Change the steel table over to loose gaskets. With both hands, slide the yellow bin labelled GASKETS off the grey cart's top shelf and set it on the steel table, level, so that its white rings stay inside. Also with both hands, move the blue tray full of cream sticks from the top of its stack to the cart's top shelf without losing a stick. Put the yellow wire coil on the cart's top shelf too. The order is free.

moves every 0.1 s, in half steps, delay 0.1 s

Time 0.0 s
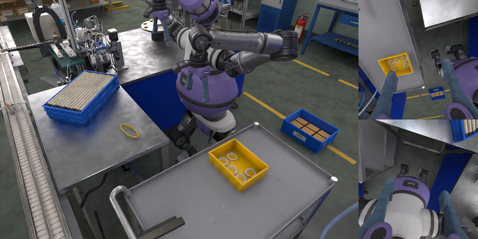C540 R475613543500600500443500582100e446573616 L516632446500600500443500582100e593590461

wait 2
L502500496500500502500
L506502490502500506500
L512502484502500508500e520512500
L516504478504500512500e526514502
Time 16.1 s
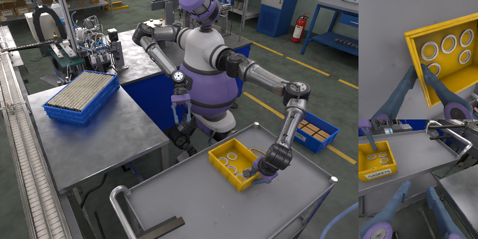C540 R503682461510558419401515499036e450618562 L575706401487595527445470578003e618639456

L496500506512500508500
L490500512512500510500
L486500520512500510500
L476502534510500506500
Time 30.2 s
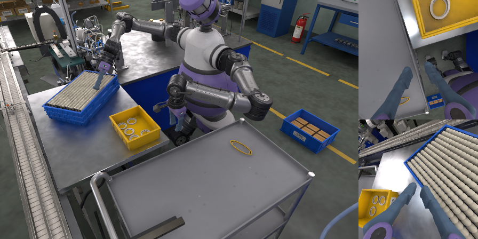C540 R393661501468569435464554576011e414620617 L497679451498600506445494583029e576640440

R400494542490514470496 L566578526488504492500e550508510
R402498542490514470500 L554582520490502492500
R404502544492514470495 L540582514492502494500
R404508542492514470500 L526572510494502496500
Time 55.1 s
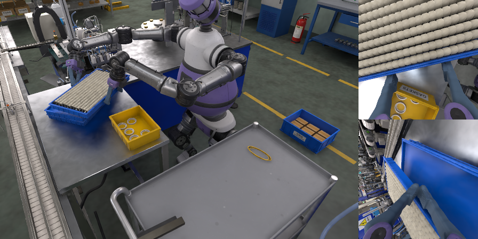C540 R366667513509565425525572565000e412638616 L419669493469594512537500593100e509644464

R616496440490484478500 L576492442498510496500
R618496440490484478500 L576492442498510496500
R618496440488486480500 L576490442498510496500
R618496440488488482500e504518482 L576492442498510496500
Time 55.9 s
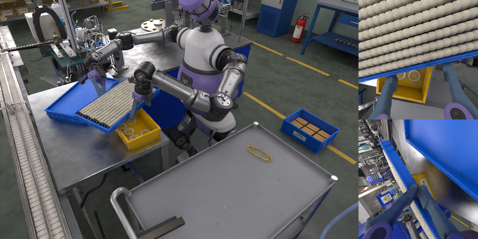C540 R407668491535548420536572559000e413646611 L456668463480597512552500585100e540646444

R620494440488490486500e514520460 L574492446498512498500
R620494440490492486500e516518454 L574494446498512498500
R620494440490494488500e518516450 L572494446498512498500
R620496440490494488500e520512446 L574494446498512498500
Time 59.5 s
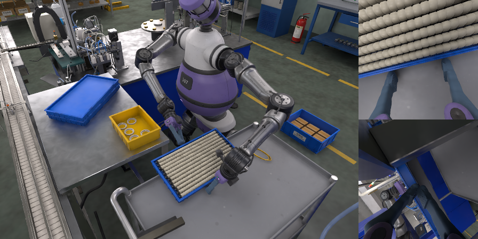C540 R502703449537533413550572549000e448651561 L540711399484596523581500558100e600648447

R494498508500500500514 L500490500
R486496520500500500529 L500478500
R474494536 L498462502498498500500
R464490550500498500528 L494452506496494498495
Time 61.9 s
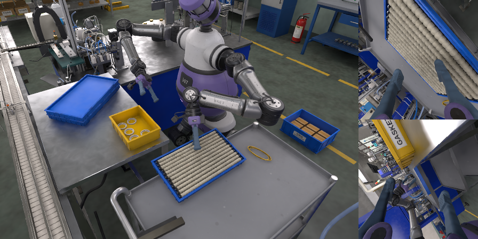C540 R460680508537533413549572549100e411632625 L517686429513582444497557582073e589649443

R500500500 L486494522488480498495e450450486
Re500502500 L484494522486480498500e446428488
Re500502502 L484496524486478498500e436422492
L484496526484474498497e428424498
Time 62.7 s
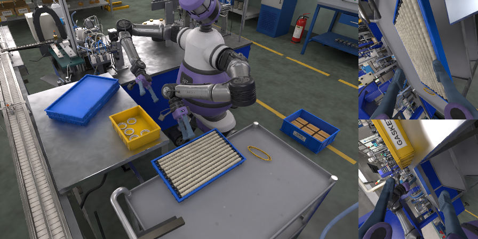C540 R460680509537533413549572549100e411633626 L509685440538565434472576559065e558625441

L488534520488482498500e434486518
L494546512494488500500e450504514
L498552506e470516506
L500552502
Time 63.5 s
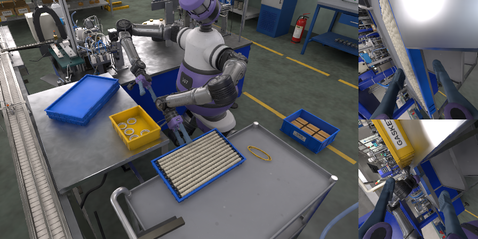C540 R460680509537533413549572549100e411633626 L507700444546560434466580549065e540626445

hold
hold
L504500496
L508500490
L514498480
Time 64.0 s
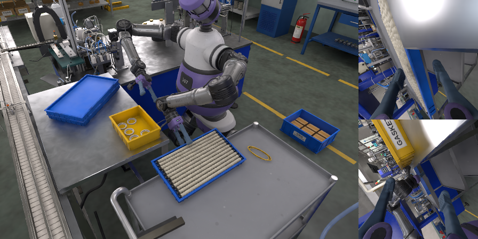C540 R460680509537533413549572549100e411633626 L508701444546560435466580549065e541626445

L518496472
L522492468498500498500
L524488466
L526484464498500498500
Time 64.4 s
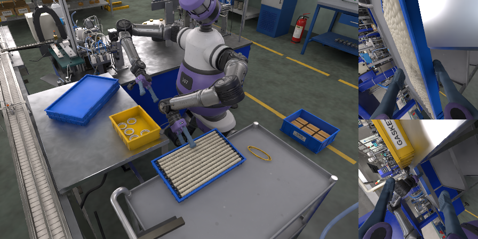C540 R460680509537533413549572549100e411633626 L512699437547559434466581549065e546625443

L528482460496500498500e534486496
L530488458494500496500
L530492456494500496500
L532494454494500496500
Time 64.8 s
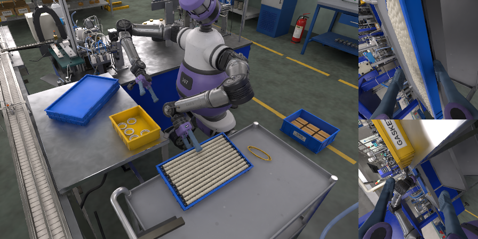C540 R460680509537533413549572549100e411633626 L518697428548556432468583546065e554623442

L532496458494500496500
L522498470494500496500
L512498480
L506496490
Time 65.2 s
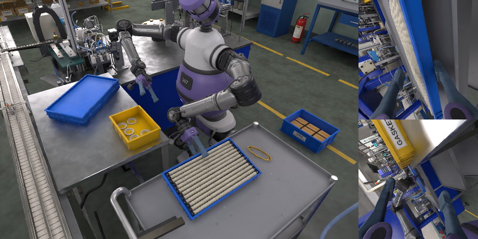C540 R460680509537533413549572549100e411633626 L524696420549552430471586542065e561624441

hold
hold
L500500502
hold
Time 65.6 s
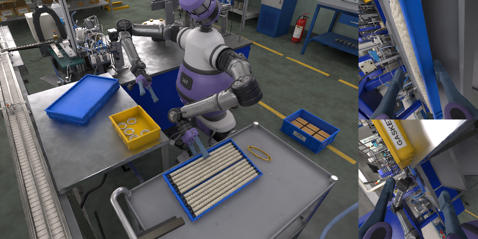C540 R460680508537533413549572549100e411633626 L524696419549551430471586542065e562624441

L500502500
L502506498
L504512496502500502500
L506516494
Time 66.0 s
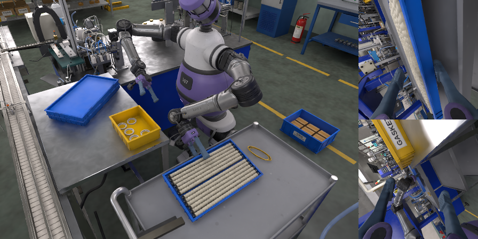C540 R460680509537533413549572549100e411633626 L525697419549552430471586542065e562624441

L506520492502500502500
L504520492502500502500
L504514494502500502500e508512498
L502508498502500502500e516514496
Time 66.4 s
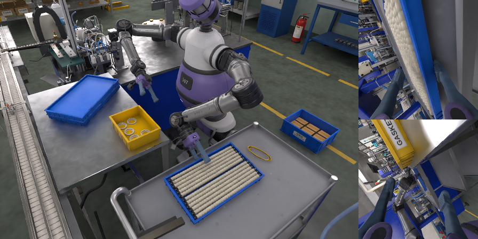C540 R460680508537533413549572549100e411633626 L526702418549553431469585544065e563626441

L502504498506500504500
L502500498508500506503
L502502496512500510500e534506500
L502502496518500512507e546514500
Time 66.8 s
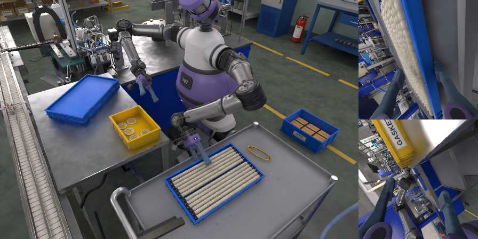C540 R460680509537533413549572549100e411633626 L526703417547559434466581548065e566628440

L504502496520500514500
L502506498518500514507
L500504500518500512500
L500506502518500512503
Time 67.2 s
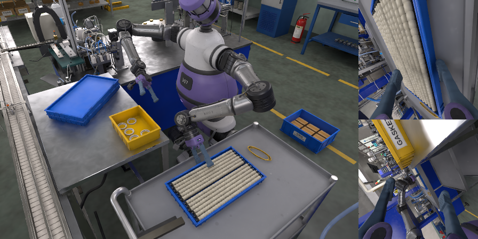C540 R460680509537533413549572549100e411633626 L527703416540572443459570558079e576630440

L500504500514500510500
L498504502510500508500
L498502500506500504500e512512500
L500500500e506508500
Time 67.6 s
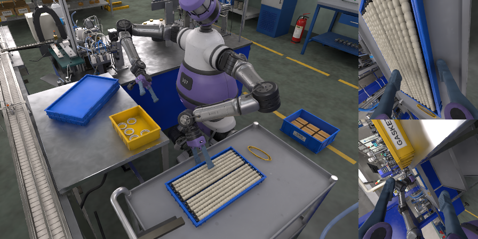C540 R460680509537533413549572549100e411633626 L526704416535580450454561565082e582631441

hold
hold
hold
hold
L498490504
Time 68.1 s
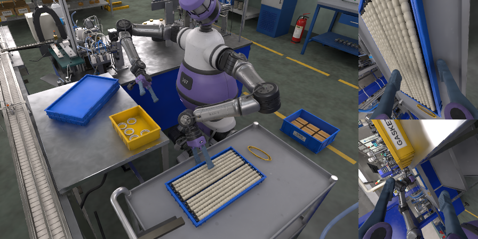C540 R460680509537533413549572549100e411633626 L527704416535580451454560565082e582632441

L494478508500500500509
L492462518
L492446530500500500518
L494432544
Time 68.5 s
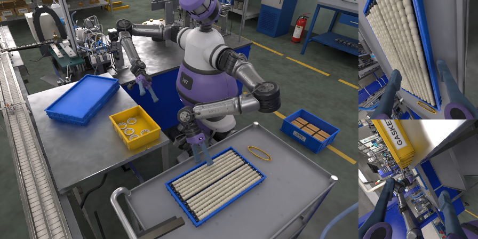C540 R460680509537533413549572549100e411633626 L525699419535580451454560565083e583631441

L498424554
L502426554
L506438550e500476504
L506456538
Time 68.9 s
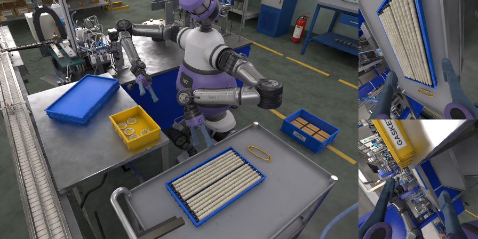C540 R460680509537533413549572549100e411633626 L525683429534580450454560565100e584627442

L504472524
L502488510
hold
hold
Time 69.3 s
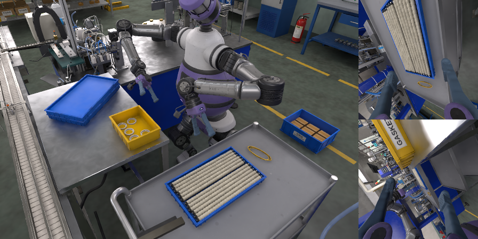C540 R460680509537533413549572549100e411633626 L526676435535580451454560565100e584624442

hold
hold
hold
hold
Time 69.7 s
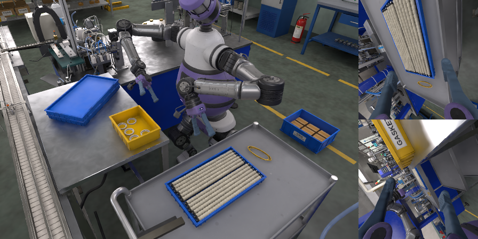C540 R460680509537533413549572549100e411633626 L526676435535580451454560565100e584624442

hold
hold
hold
hold
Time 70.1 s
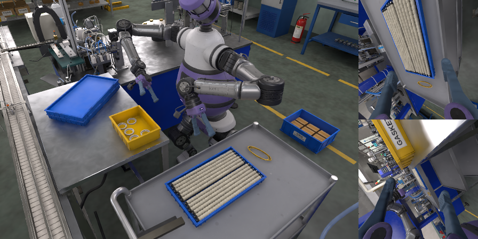C540 R460680509537533413549572549100e411633626 L526676435535580451454560565100e584624442

done
